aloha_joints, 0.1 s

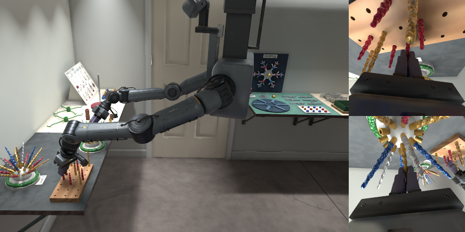R joints 59 -14 2 29 -36 -48 -12, 754 70 905, 41 59 -70, -82 57 -1, 9. L joints 63 35 -52 38 -60 -19 60, 711 409 827, 41 -10 -90, 24 97 0, 8. Torso joints 387. Base. Camera -51 1368 1594, 22 -90 -39, -97 -25 3
[1.097, 0.612, -0.903, 0.670, -1.040, -0.340, 1.041, 0.09, 1.024, -0.239, 0.035, 0.502, -0.622, -0.841, -0.214, 0.10, 0.387, 0.000, 0.000, 0.000]

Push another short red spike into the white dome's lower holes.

[1.097, 0.620, -0.898, 0.687, -1.051, -0.345, 1.051, 0.00, 1.021, -0.241, 0.039, 0.498, -0.625, -0.841, -0.212, 0.00, 0.387, 0.000, 0.000, 0.000]
